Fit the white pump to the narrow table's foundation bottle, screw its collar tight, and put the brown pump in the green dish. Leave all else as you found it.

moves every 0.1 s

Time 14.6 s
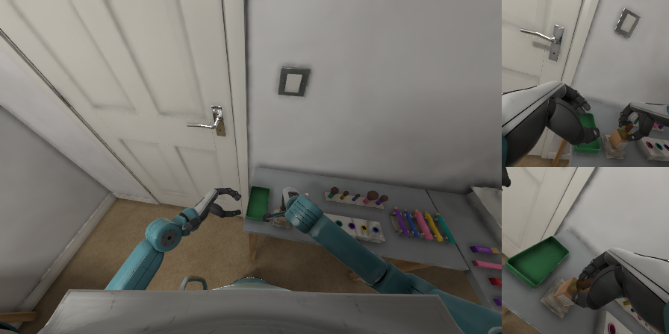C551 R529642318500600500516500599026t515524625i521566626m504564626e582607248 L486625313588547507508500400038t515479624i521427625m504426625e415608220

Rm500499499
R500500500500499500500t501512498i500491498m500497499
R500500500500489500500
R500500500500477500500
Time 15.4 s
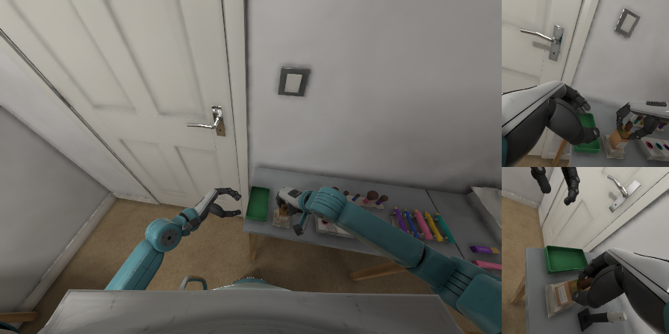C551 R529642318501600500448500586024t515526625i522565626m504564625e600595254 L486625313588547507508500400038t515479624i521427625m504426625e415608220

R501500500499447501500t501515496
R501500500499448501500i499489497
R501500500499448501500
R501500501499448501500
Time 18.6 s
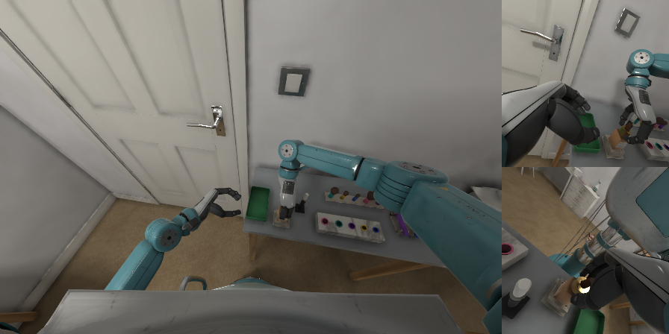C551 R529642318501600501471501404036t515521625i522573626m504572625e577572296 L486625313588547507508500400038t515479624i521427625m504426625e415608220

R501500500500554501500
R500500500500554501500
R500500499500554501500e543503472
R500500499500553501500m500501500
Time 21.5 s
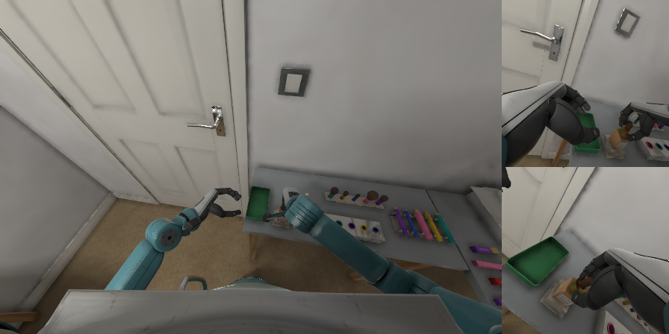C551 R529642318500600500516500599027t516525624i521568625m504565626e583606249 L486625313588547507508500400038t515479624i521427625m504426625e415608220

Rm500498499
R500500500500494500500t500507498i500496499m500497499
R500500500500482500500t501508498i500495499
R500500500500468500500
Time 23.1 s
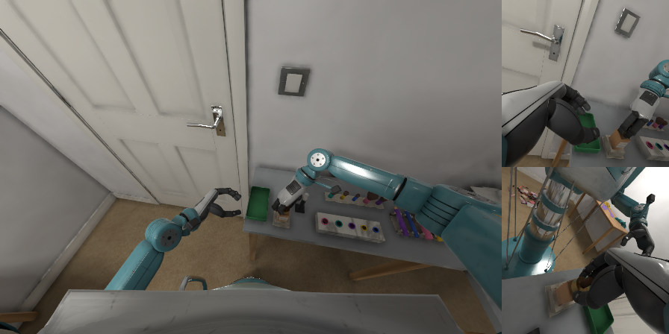C551 R529642318500600500418500443024t515527624i521567625m503564625e594576285 L486625313588547507508500400038t515479624i521427625m504426625e415608220

R500500500500446500500
R500500500501445500500e457490525
R500500500501445499500
R500500500500446499500
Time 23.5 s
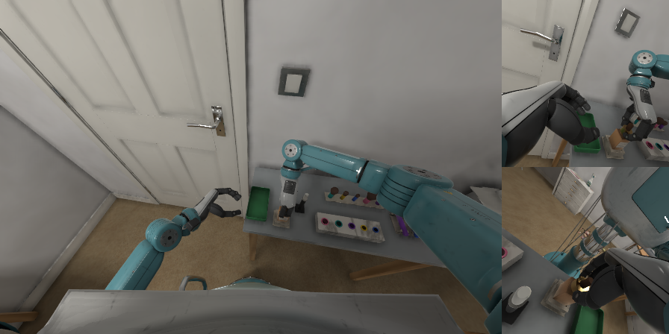C551 R529642318499600500483500401024t515527624i521567625m503564625e577573296 L486626313588547507508500400038t515479624i521427625m504426625e415608220

R500500500500446499500
R500500500500449499500
R500500500500458500500e484491508
R499500500500470500500
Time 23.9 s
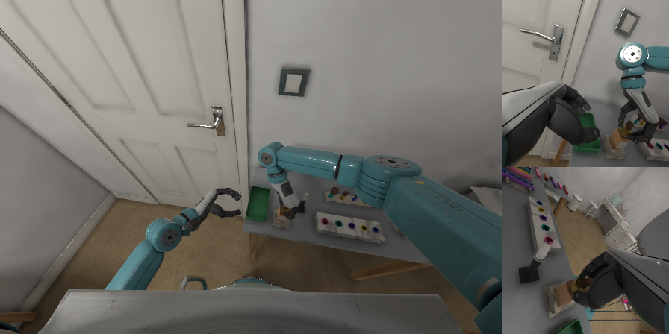C551 R529642318500600500552500414024t515527624i521567625m503564625e566570300 L486625313588547507508500400038t515479624i521427625m504426625e415608220

R500500501501484500500e495492505
hold
hold
Rt501511498
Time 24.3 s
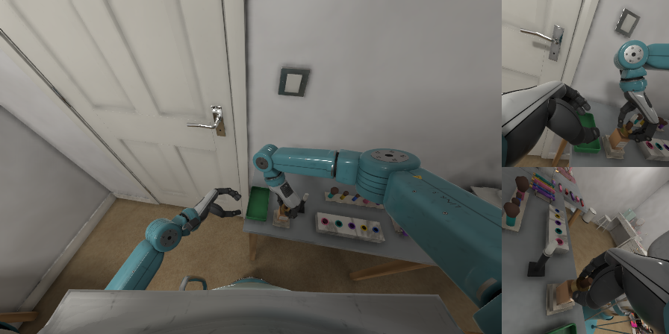C551 R529642318500600501563500423024t515527624i521567625m503564625e565568301 L486625313588547507508500400038t515479624i521427625m504426625e415608220

Rt501507499i499494499m501498499
Rt501505499i499496499
R500500500500501500500t500502500i500499500m500499500
R500500500500502500500t500500499i501501500m499501500
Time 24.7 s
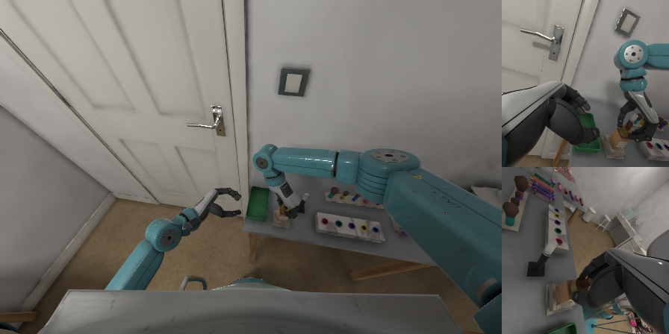C551 R529641318500600501563500422025t516526624i521567625m504564625e565568301 L486625313588547507508500400038t515479624i521427625m504426625e415608220

R500501500500502500500t500499500i501502500m499502500
R500501500500505500500t500499500i500502500m500502500
R500500500500515500500t500498500i500503500m500503500
R500500500500528500500t500497500m500503500
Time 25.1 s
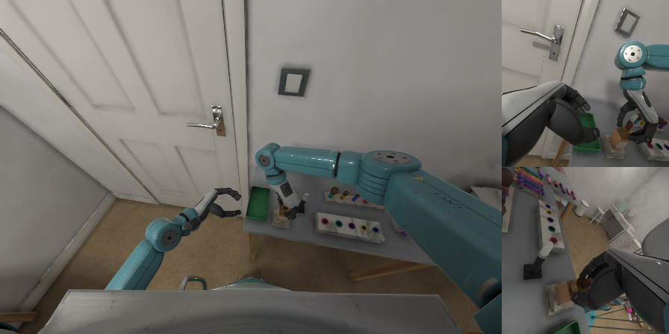C551 R529642318500600501550500413030t516524624i522570625m503568625e566569300 L486625313588547507508500400038t515479624i521427625m504426625e415608220

R500500500500541500500m500505500
R501500500500549500500
R501500500500553501500m501503500e532507490
R500500500500554501500i499501500
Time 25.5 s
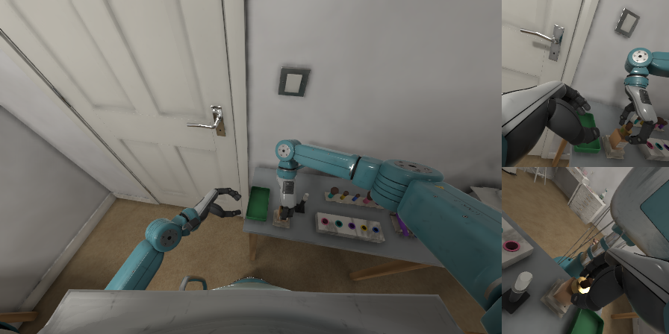C551 R529642318500600501480501402035t516522624i522571625m504572625e575572297 L486625313588547507508500400038t515479624i521427625m504426625e415608220

R500500500500554500500
R500501499500553500500
R500500500500553501500e544504474
R500500500501553501500
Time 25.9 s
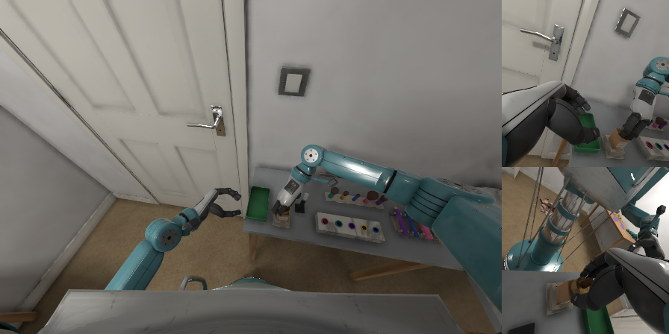C551 R529642318501600500417501444036t516522624i521572625m504572625e592574288 L486625313588547507508500400038t515479624i521427625m504426625e415608220

R500500500501554501500
R500500499500554501500
R500500499500552501500e527504469
R498500499501551501500e516519463
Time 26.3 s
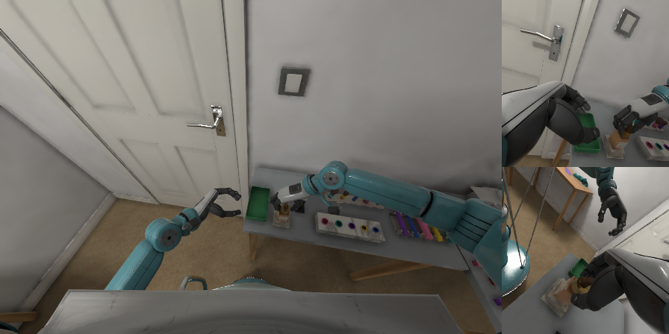C551 R529642318501600499402501518036t516522624i521572625m504572625e606575275 L486625313588547507508500400038t515479624i521427625m504426625e415608220

R498499499501551501500e503537454
R500500499501553500500e492542453
R501500500501554499500
R499499501502554500500
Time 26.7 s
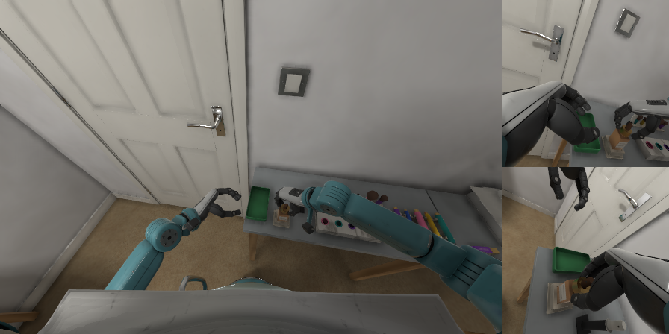C551 R529642318500600498441501581036t516522624i521572625m504572625e604590258 L486625313588547507508500400038t515479624i521427625m504426625e415608220

R499499501502555500500
R500499500501553499500
R499499500501544499500
R499500499501532499500
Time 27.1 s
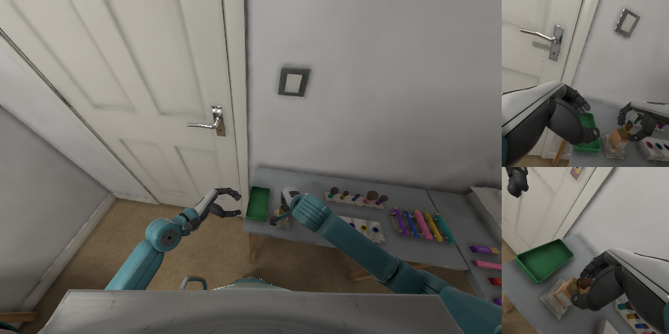C551 R529642318499600500506500600036t516522624i521572625m504572625e588604249 L486625313588547507508500400038t515479624i521427625m504426625e415608220

R499500499500517499500
hold
hold
R500500500500500499500i500499500m500499500
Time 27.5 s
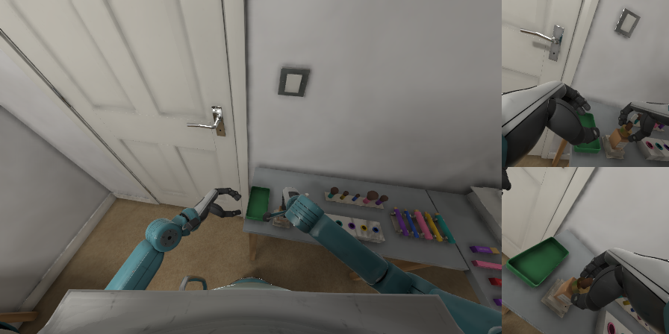C551 R529642318499600499516501599036t516522624i521572625m504572625e582606248 L486625313588547507508500400038t515479624i521427625m504426625e415608220

Rt500505500i500495500m500495500
hold
Ri500495500m500495500
Rt499504500i500499500m500495500
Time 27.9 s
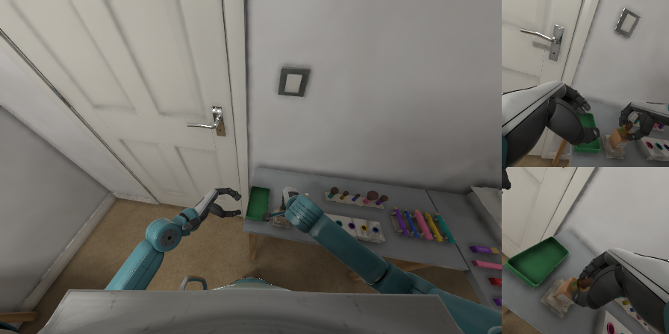C551 R529642318500600499516501599027t516526624i521568626m504567625e582606249 L486625313588547507508500400038t515479624i521427625m504426625e415608220

Rt499499500m500495500
Rm500498500
Rt500505499i500495499m500499499
Rt501511498i500493499m500499499
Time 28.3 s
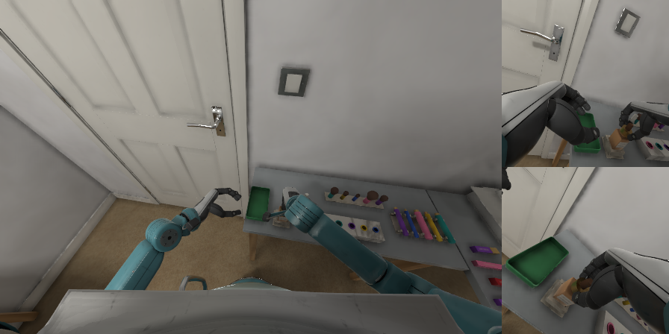C551 R529642318500600499516501599026t515526624i521567625m504565625e582606249 L486625313588547507508500400038t515479624i521427625m504426625e415608220

R500500500500492500500t501508498i500496499
R500500500500481500500t501508498i500495499
R500500500500467500500t500508498i500494498m500497499
R500500500500454500500t500509498i500493498e546472515
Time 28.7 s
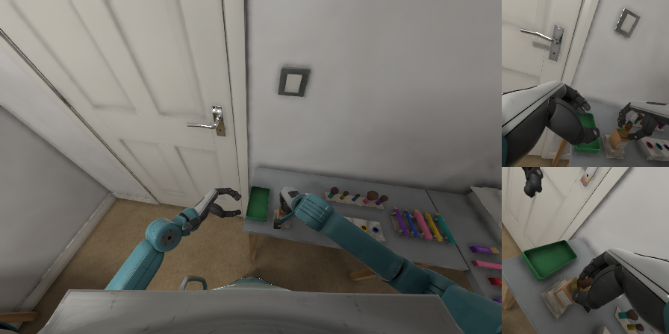C551 R529642318501600500481500598024t516527624i521567625m504565625e590603250 L486625313588547507508500400038t515479624i521427625m504426625e415608220

R500500500500448501500
R501500500499446501500t500511498i500492498
R500500500499446501500t500512497m500497499
R500500500499447501500i499491498m500496499
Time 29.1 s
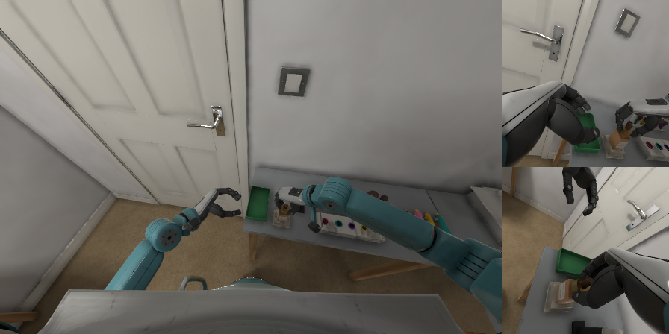C551 R529642318501600500418501557024t516527624i521567625m504565625e605588261 L486625313588547507508500400038t515479624i521427625m504426625e415608220

R501500501499448501500t500512497
R501500501499449501500
R500500501500448501500
R499500500500446500500
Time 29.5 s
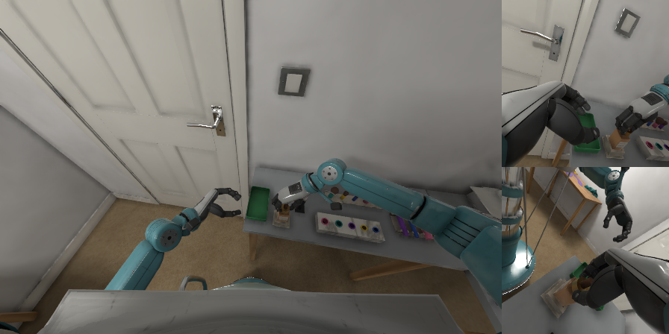C551 R529641318500600500400500495023t516527624i521567625m504564625e603580274 L486625313588547507508500400038t515479624i521427625m504426625e415608220

R499500500499445500500
R499500500499445500500
R499500500500445500500
R499500500500445499500
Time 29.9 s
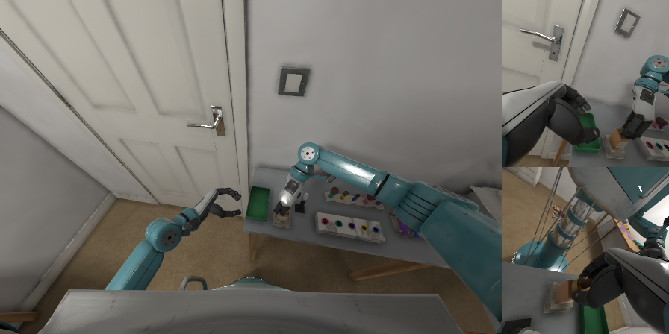C551 R529641318499600501440500420023t516527624i521567625m504564625e589578287 L486625313588547507508500400038t515479624i521427625m504426625e415608220

R500500500500445499500
R500499500500445499500
R499499500500445499500
R499499500500445499500e468483517
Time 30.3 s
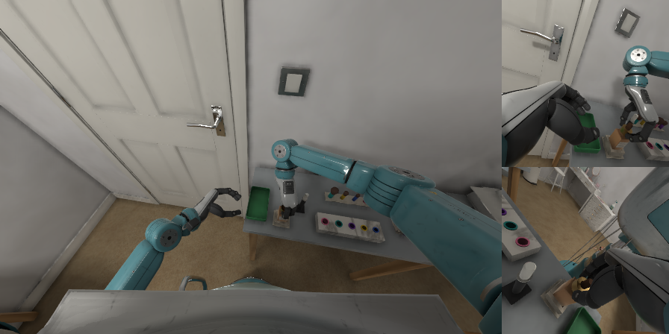C551 R529641318499600501505501400023t516527624i521567625m504564625e573575296 L486625313588547507508500400038t515479624i521427625m504426625e415608220

R499499500500449499500e475478516
R500500500500458499500e483480513
R500500500500472499500t498512497
R500500500500487499500
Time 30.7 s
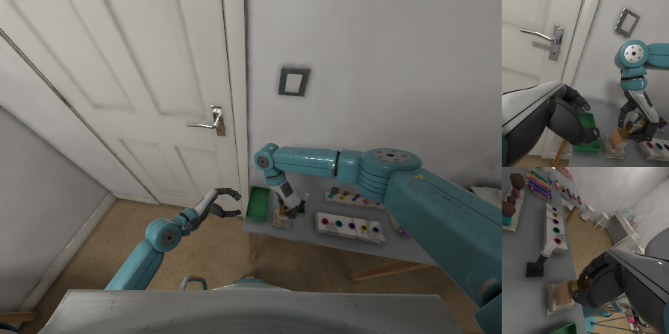C551 R529641318500600500563500422023t516527624i521567625m504564625e566568301 L486625313588547507508500400038t515479624i521427625m504426625e415608220

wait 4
R499500499
hold
hold
hold
Rt499507499i500495499m501498499
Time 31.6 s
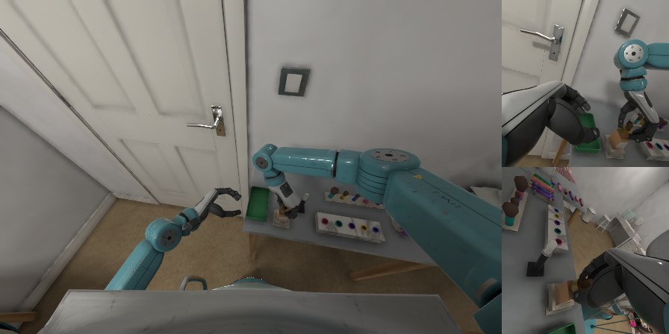C551 R529641318500600500563500422023t515527624i521567625m504565625e565568301 L486625313588547507508500400038t515479624i521427625m504426625e415608220

R500500500500501500500t500501500i500499500m500499500
R500500500500502500500t500499500i500501500m500501500
R500500500500504500500t500499500i500502500m500502500
R500501500500513500500t500498500i500502500m500503500
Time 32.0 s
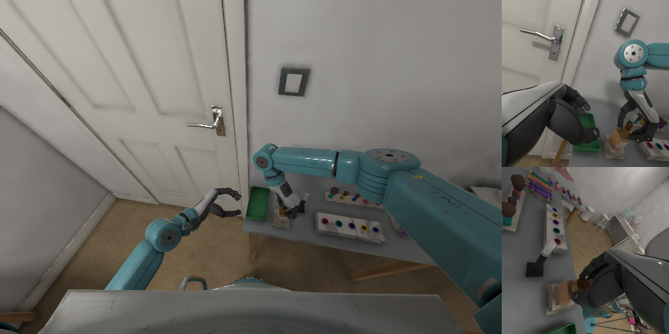C551 R529641318500600500561500421027t516525625i521568626m504566626e565568301 L486625313588547507508500400038t515479624i521427625m504426625e415608220

R500501500500525500500t500498500i500503500m500503500
R501501500500539500500t500496500i500504500m500506500
R501500501500548500500i500503500e524505493
R501500500500552500500i500501500
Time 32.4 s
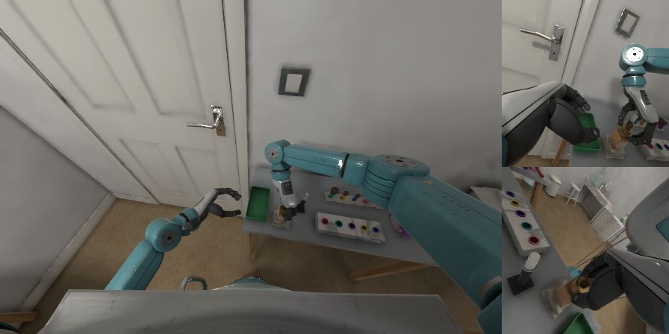C551 R529641318500600500513500401035t515522625i521572626m504572626e571570299 L486625313588547507508500400038t515479624i521427625m504426625e415608220

R500499500500553500500
R500500500500554501500
R500500500501554501500e544505478
R501500500500554500500
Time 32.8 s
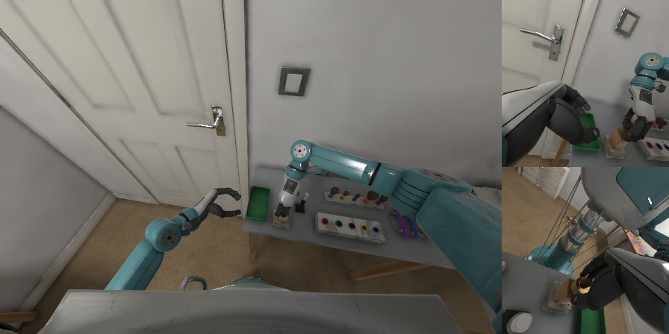C551 R529641318501600500440501420036t515521625i521572626m504573626e587573291 L486625313588547507508500400038t515479624i521427625m504426625e415608220

R500500500500553500500
R500501500500553501500
R500500500501553501500
R500499499501552501500
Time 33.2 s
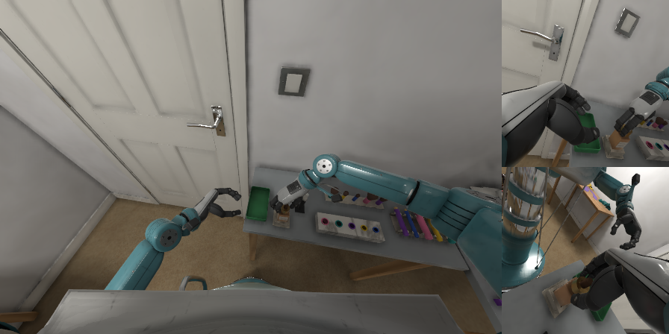C551 R529641318501600499401501486036t515521625i521572626m504573626e603574279 L486625313588547507508500400038t515479624i521427625m504426625e415608220

R499499498501550501500e520513466
R498500498501550501500e507532457
R499500499501552500500e495542454
R500500500501553500500
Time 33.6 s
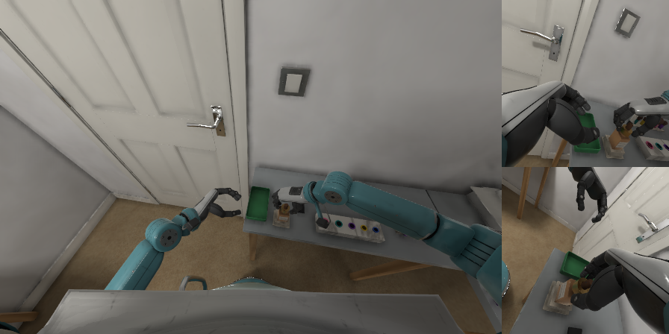C551 R529641317500600499417501556037t515521625i521572626m504573626e607585264 L486625313588547507508500400038t515479624i521427625m504426625e415608220

R501500501501554500500
R500500501501555499500
R499499501501554499500
R499499500501547499500
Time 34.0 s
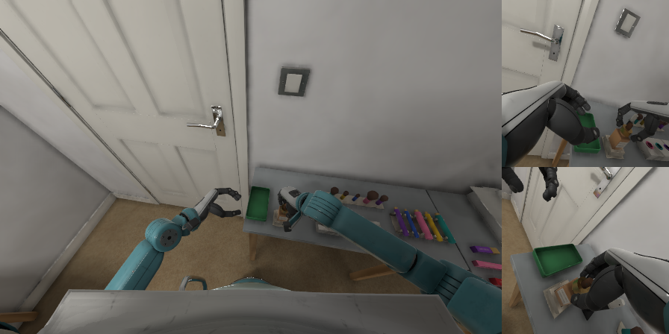C551 R529641318499600499481501598037t515521625i521572626m504573626e594600252 L486625313588547507508500400038t515479624i521427625m504426625e415608220

R500499500501536499500
R500500500501522498500
hold
hold
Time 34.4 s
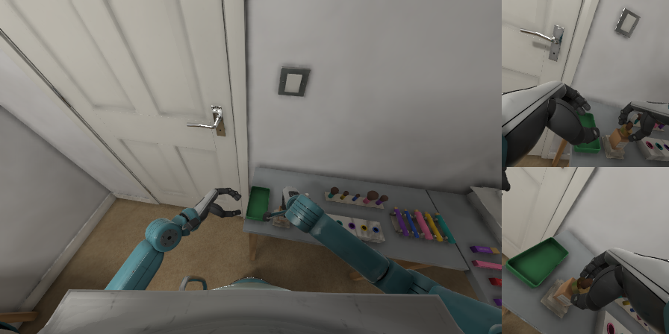C551 R529641318500600500516500599037t515521625i521572626m504573626e583606250 L486625313588547507508500400038t515479624i521427625m504426625e415608220

hold
R500500500500500500500t500503500i500497500m500498500
Rt500506500i500494500m500494500
Ri500494500
Rt500505500i500494500m500494500
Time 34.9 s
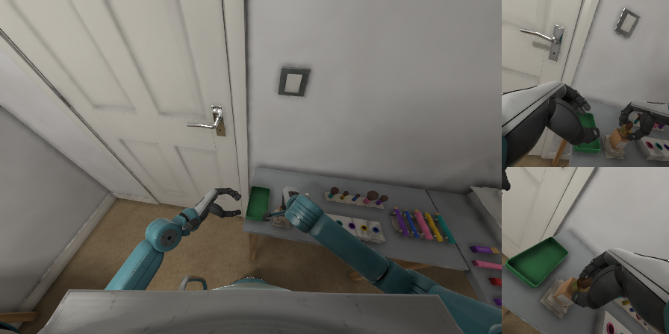C551 R529641318500600500516500599028t516525625i521568626m504568626e583606250 L486625313588547507508500400038t515479624i521427625m504426625e415608220

Rt499500500i500498500m500494500
Rm500494500
Rt500506499i500495499m500499499
Rt501512497i500493498
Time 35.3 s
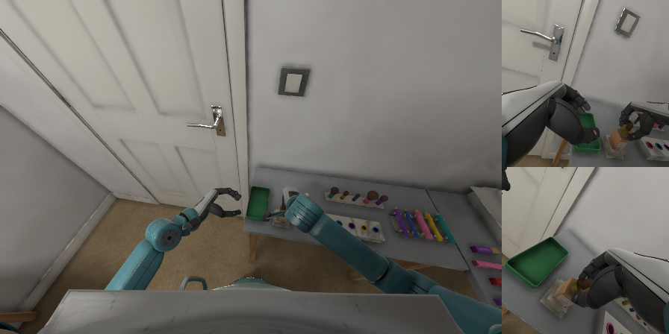C551 R529641318500600500516500599026t515524625i521566626m504564626e583606250 L486625313588547507508500400038t515479624i521427625m504426625e415608220

R500500499500499500500t501513497i500492498m501499499
R500500500500490500500m501497499
R500500500500478500500i499491498
R500500500500464500500
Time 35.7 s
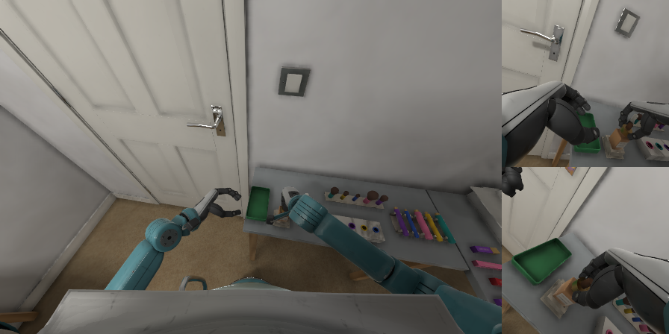C551 R529641318500600500501500600024t516527624i522566626m504565626e588604250 L486625313588547507508500400038t515479624i521427625m504426625e415608220

R500500500500453500500t500512497m500496498
R500500500499447500500t501513497i500490497
R500500500499446501500t501514496i500489496m500495498
R500500500499446501500i499489497
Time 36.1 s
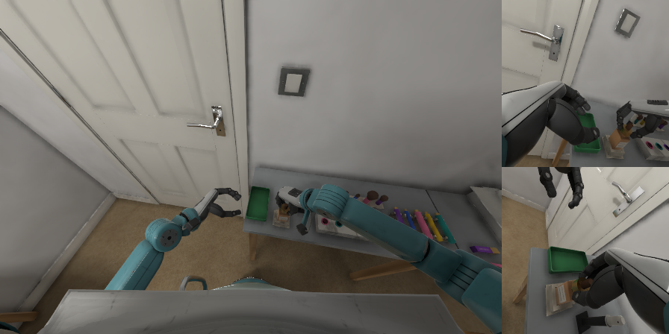C551 R529641318501600500442501581024t515527624i522565626m504565625e604591258 L486625313588547507508500400038t515479624i521427625m504426625e415608220

R500499500499447501500
R500499500499448501500m500496499e504464541
R501500501499449501500e494470541
R502500501499448500500
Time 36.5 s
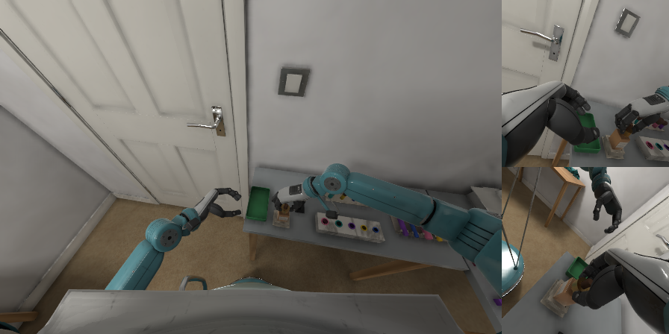C551 R529641318501600500401501510024t516527624i521565626m504565625e606577274 L486625313588547507508500400038t515479624i521427625m504426625e415608220

R500499500499446500500
R499500500500445500500
R499500500500445500500
R500499500499445500500
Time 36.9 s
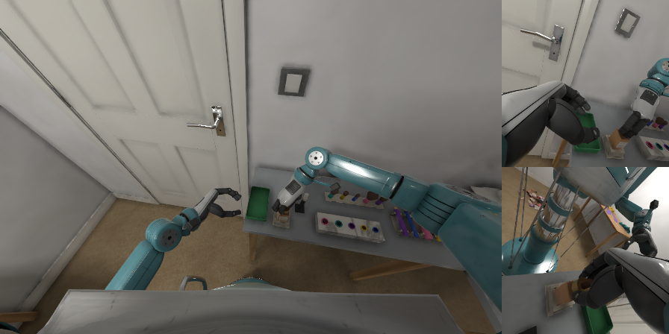C551 R529641318500600501422500437024t516527624i521565626m504564625e593576286 L486625313588547507508500400038t515479624i521427625m504426625e415608220

R500499500499445499500
R499499500500445499500e456489526
R499499500500445499500
R499499500500445499500
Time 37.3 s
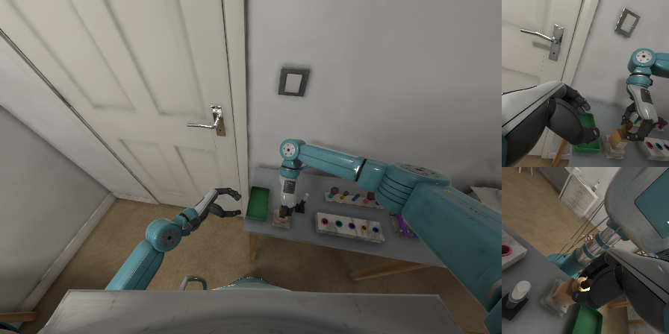C551 R529641318499600500490500401024t516527624i521565626m504564625e576572296 L486625313588547507508500400038t515479624i521427625m504426625e415608220

R499499500500445499500
R500499500501451499500
R500499500501461499500e485487509
R500499500500475499500
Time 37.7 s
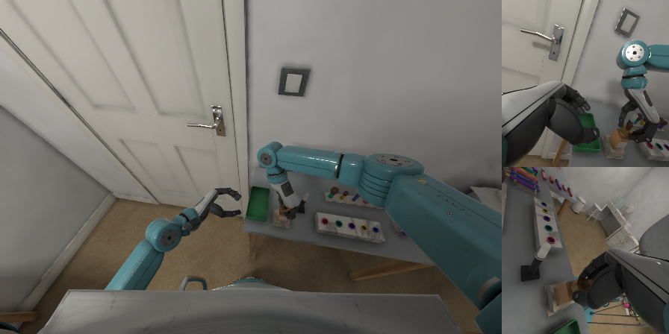C551 R529641318499600500556501417024t516527624i521565626m504565625e567569300 L486625313588547507508500400038t515479624i521427625m504426625e415608220

R500498501500489499500
R500497500e499495503
R500495500
R500496500
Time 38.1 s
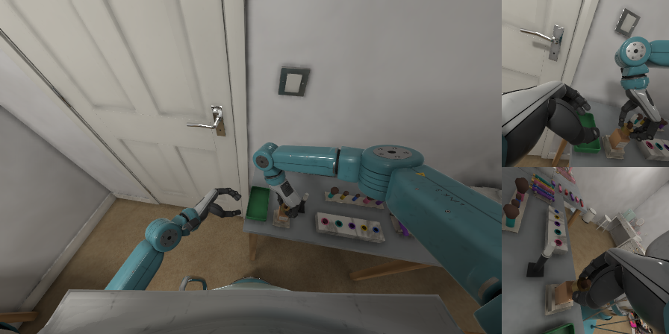C551 R529639318500600501564501423024t515527624i521565626m504565625e566566302 L486625313588547507508500400038t515479624i521427625m504426625e415608220

hold
hold
hold
hold
R500493500 L507502501500501499500
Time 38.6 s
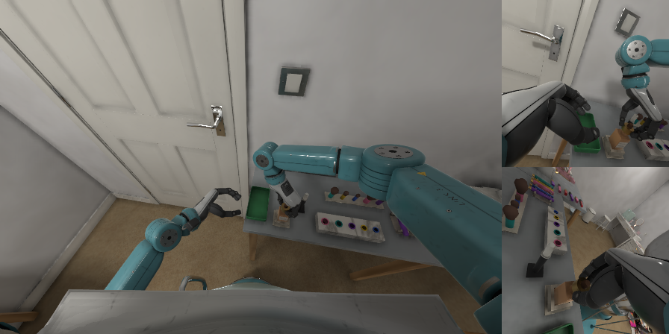C551 R529639318500600500563500423024t515527624i521565626m504565625e566566302 L486625313588547507508500400038t515479624i521427625m504426625e415608220

R500486500 L515504502
R500479501e505485505 L525507504501502497500
R502476501e505479507 L533510505501503496500
R509479505499502500500e508477506 L541513506500503495500
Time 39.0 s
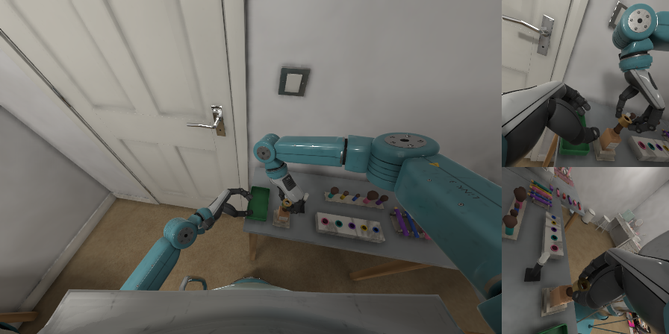C551 R530630318500600501563501423023t515527624i521565626m504565625e568560303 L498629315590543504504500400038t515479624i521427625m504426625e420610224

R517486510499505500500e512480503 L546514507500503495500e519505523
R529495516500508500500e517488500 L546514507500503495500e516504527
R536501519500510500500e520495497 L541514506500503495500e516503525
R537503519499511500500 L534511504501502496500
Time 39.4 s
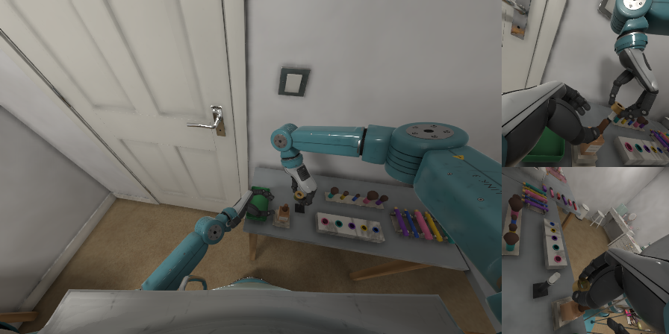C551 R542628325500600500553500415023t515527624i521565626m504565625e575555304 L517634317593536500500500400038t515479624i521427625m504426625e428612234

R532503517500509500500 L526508502501501498500
R522505512500506499500 L520507501500501499500
R512506506500503499500 L516506501
R505505503 L514505500
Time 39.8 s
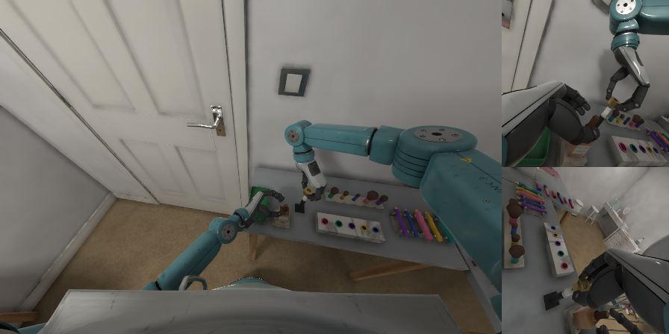C551 R550630329500600499546499411023t515527624i521565626m504565625e578555302 L525637318594534499498500400038t515479624i521427625m504426625e433612239

L512504500
L508503500
hold
hold
hold
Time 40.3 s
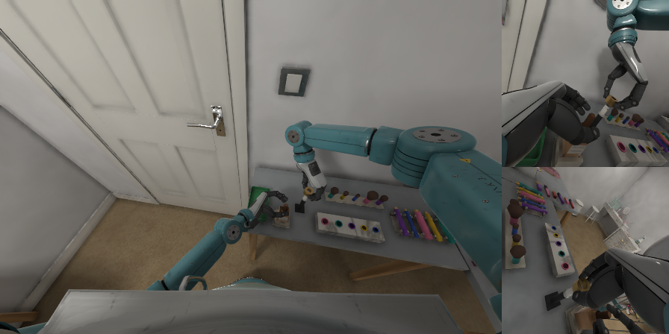C551 R550631329500600500546499411023t515527624i521565626m504565625e578556302 L528638318594534499499500400038t515479624i521427625m504426625e436612240

hold
R499504500501501501500
R499509500
R500512500
R500512500
